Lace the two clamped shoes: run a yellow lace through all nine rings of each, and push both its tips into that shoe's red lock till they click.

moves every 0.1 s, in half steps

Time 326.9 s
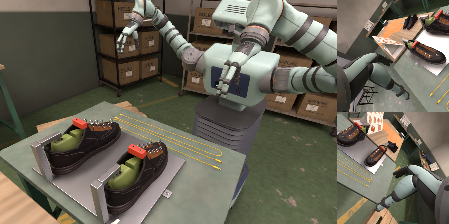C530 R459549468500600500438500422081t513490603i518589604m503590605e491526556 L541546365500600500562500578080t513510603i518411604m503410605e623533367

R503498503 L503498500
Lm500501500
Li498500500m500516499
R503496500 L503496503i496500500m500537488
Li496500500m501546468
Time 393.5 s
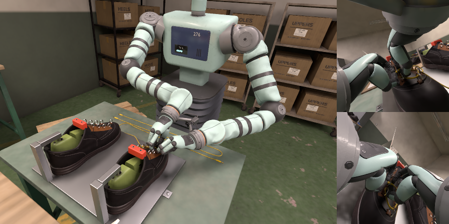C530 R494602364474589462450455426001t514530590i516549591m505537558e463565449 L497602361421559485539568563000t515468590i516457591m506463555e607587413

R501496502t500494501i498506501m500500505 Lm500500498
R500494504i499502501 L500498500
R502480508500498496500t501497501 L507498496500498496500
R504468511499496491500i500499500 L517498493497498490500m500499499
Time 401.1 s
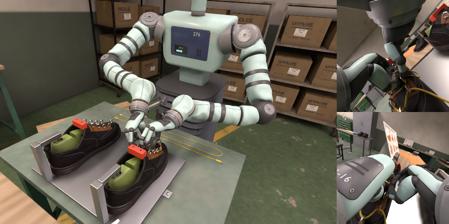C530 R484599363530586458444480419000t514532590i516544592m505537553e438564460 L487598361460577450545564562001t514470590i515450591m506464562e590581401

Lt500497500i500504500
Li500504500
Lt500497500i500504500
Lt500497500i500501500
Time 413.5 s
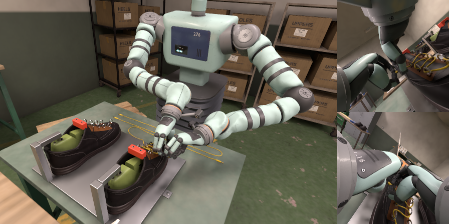C530 R501597355498593462449466421000t515531589i517545591m505537560e467565448 L504596351439569462549571551000t515468590i516457591m505462553e612564395

Rt501511494i502488493
Rm500500497
L498498501t500497499i500502499
R501498502t501511495m500500497 L500498500t499500500i500501500
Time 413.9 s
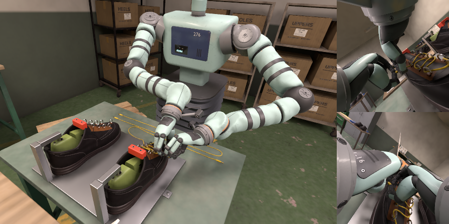C530 R501597354498593462449467421000t515532589i516544592m506537557e467565448 L504597351439569462549571551000t515468590i516457591m505462553e612564395

Rt501511494m500500497 Lt500501500i500499500
R502496503 Lt500502500i500498500
R496486505498498497500e487492498 Lt500502500i500497500
R486468508498498492500m500501498 Lt500503500i500497500
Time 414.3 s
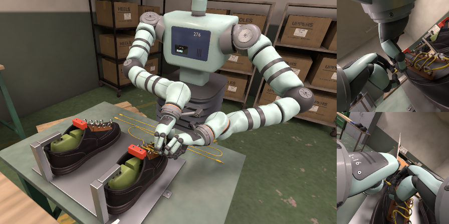C530 R502597354499592462449467421000t515532590i516544592m506537555e466564448 L505597351439569462549571551000t515470590i516455591m505462553e612564395

R465462516495498484500 L497488502499498498500t500506500i499493500m500501503
R441468525494496478500 L494478506496498493500t500504500i499493500m500501506
R422478534492496475500e410514543 L492470507494496490500t500501500i499495500m500501506
R413490537493496472500 L492464507493496488500m500500505
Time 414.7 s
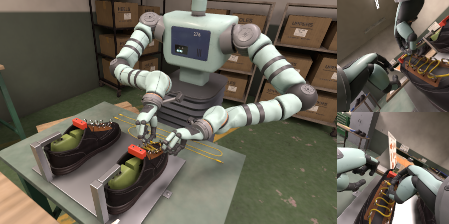C530 R488590360517589457445472421000t514532590i516544592m506538553e451567455 L503592351443571458551570550006t515474590i515447591m505463559e612561393

R410504536493496472500 L486464508493496488500m500500503
R413518537493496472500 L481468511492494486500i500501500m500500502
R418532534493496472500e434510569 L471476514491494484500
R425544530492496475500 L463488519490494483500m500500501
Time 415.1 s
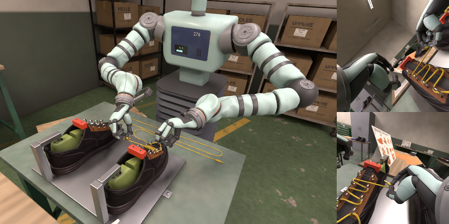C530 R470595367536581453443480421000t514532590i516544592m506538553e433570470 L499587353453574451557567547005t515473590i515448591m505464562e607556389

R441544525492496479500 L456494521491494484500
R457532518495498484500 L456496521491494484500e443508485
R489514504498498492500 L460498519491494484500e443506489
R524500486 L463502517490494487500e446512494
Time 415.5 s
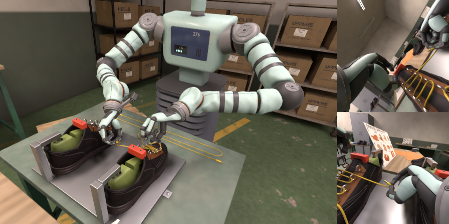C530 R464602369545575452442483420000t514532590i516544592m506538553e429572478 L490587356463575445562564546005t515473590i515448591m505464562e595557386

R549488474500500500500 L472506516491496489500
R562486467 L484510512495496491500
R556484470 L492508507497498495500
R540484481
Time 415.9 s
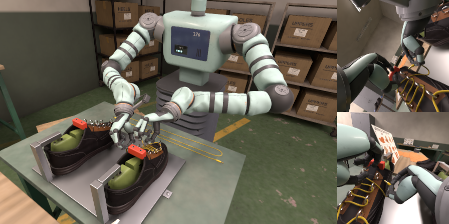C530 R476599362545575452442484420000t514532590i516544592m506538553e437573470 L486590358470575441565562544005t515473590i515448591m505464562e589560386

R521486492
R508490498
hold
hold
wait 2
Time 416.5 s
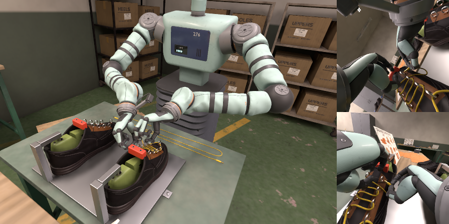C530 R478598361545575452442483420000t514532590i516544592m506538553e439573468 L486590358470575441565562544005t515473590i515448591m505464562e589560386

hold
hold
L501498502
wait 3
R503494498497496499500 L498500501500498500500
R509492495496492498500e495488491 L496504498501496502500
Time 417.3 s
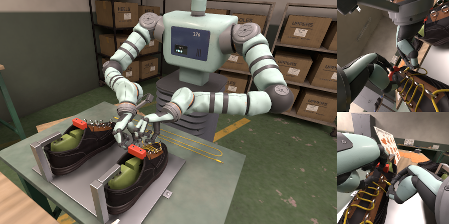C530 R478598361545575452443483419000t514532590i516544592m506538553e439573468 L486590358470575441565562545005t515473590i515448591m505464562e588561386

R513490495496494498500e498488489 L495508496502496503500
R513490495 L495508496502496503500
R513488495 L496506498
R512488497 L497504499500498500500
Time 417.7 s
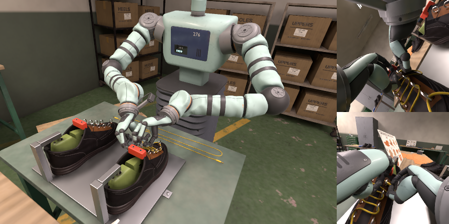C530 R480597359548574452445482418000t514532590i516544592m506538553e439571466 L485592357470575441562562547005t515473590i515448591m505464562e587563387

R509492499 L499502498
L499500498t500498500i500502500
L499500498t500496500i500504500
Li500505500
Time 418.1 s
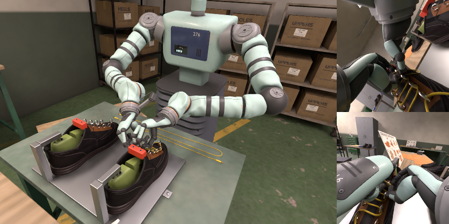C530 R482596359547574452445482418000t514532590i516544592m506538553e440571465 L485593356471575441562562548004t515473590i515449591m505464562e586563387

Lt500497500i500505500
L501498502t500497500i501505500
Li501505500
Lt500497500i500501500
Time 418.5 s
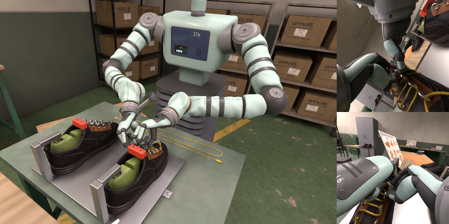C530 R482596359548574452445482418000t514532590i516544592m506538553e440571465 L485594356471575441562562548000t515469590i516454592m505464562e586563387

Lt500501500i500501499
Lt500498499i500504498m500500499
Lt501495497i501507496m500500497
Lt501493497i502508496
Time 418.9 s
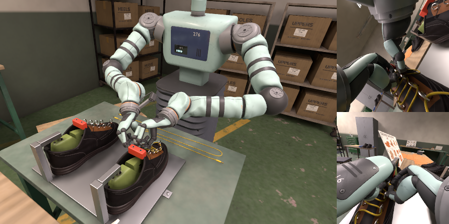C530 R482596359547574452445482418000t514532590i516544591m506538553e440571465 L485594356471575441562562548000t515468590i516456592m505463561e586563387

Lt500495498i501506497m500500497
Lt500498499i500504498m500500497
Lt500497499
Rt501507496i501493496 Lt500498499i500503498m500500497
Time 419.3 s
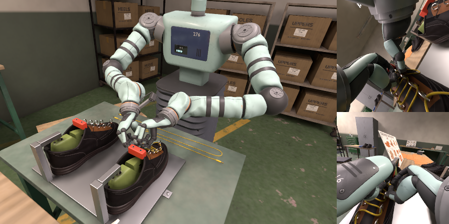C530 R482596359547574452445482418000t514531590i516544591m506538553e440571465 L485594356471575441562562548000t515468590i516456592m506463557e586563387

Rt500501500i500499500
Rt500499500i500501500 L502496499
R503498501t500498500i500502500
Rt500498500i499503500 L501496502
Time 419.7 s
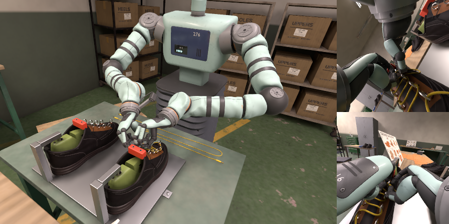C530 R482596359547574452445482418000t514530591i516544591m506538553e440571465 L485593356471575441562562548000t515468590i516456591m506463555e586563387

Rt500497499i499503500
R498490504498500501500t501495500i499508501m500499503 L503494501497498499500
R491476512492502502500t501495500i499509501m500500505 L509488499493496495500
R493470516483504503500t500499500i499505500m500500505 L513484499490494494500
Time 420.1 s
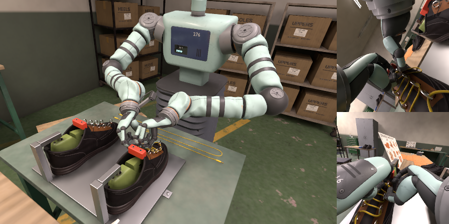C530 R482594359547573451445481419005t514526590i515550591m506537555e439572466 L485593355472574439562562547000t515468590i516456591m506463555e586563387

R504476511474506503500t500501500i500501500m500500505 L516482500488494495500
R515484505468508505500m500499504 L520484498488498500500
R521486500465508504500m500499503 L524484493488506507500e529486497
R524488498465508504500 L524484490485510511500
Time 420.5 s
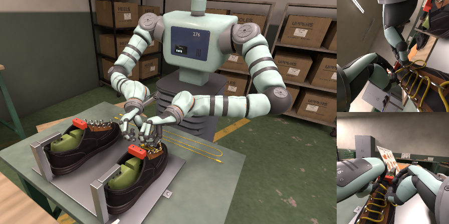C530 R482590360542563435442464427006t514526590i515553592m506537561e445581472 L489590355474569433562565543000t515468590i516456591m506463555e590562387

R523492500468508505500m500500501e554542517 L523484491487510510500
R517496502475506505500e544532512 L518488494491508508500
R510498501e526516506
R501498502496502500500e510504501
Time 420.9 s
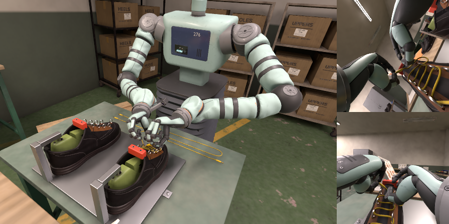C530 R487588359537550422441448438006t515526590i515553592m506536562e454588474 L494587352465561429560572534000t515468590i516456591m506463555e596560387

hold
hold
hold
R511500491
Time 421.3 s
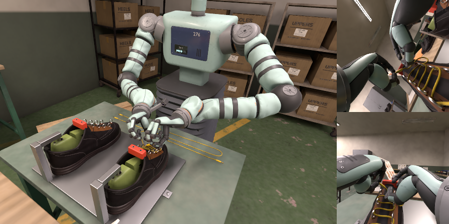C530 R487588359536550421440447439006t515526590i515553592m506536562e454588475 L493587352465561429560573533000t515468590i516456591m506463555e596560387

R521506481
R518506480
R511506487
R504502495
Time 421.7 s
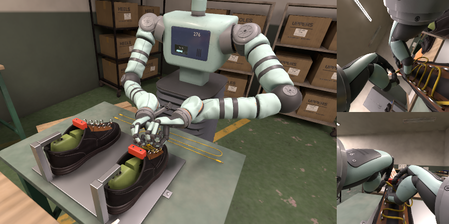C530 R490591354536550421440447439006t515526590i515553592m506536562e459587471 L493587352465561429560573534000t515468590i516456591m506463555e596560387

Rt500502500i500497500
R499496503t500504500i500495500
R501494502
Rt500503500i501495500
